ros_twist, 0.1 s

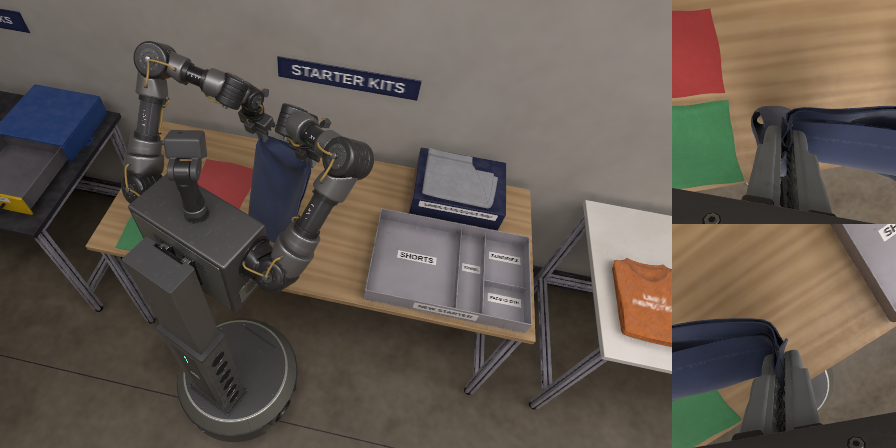R 456 -99 507, 21 -1 -98, 0 -100 1, 4. L 456 103 507, 21 0 -98, 0 -100 0, 7. Base. Camera -433 -722 1681, 51 29 -81, 55 -83 5

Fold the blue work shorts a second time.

right_twist: {linear: {x: 0.000, y: 0.000, z: 0.000}, angular: {x: 0.00, y: 0.00, z: 0.00}}
right_gripper: {position: 0.000}
left_twist: {linear: {x: 0.000, y: 0.000, z: 0.000}, angular: {x: 0.00, y: 0.00, z: 0.00}}
left_gripper: {position: 0.004}
cmd_vel: {linear: {x: -0.017, y: 0.000}, angular: {z: 0.09}}
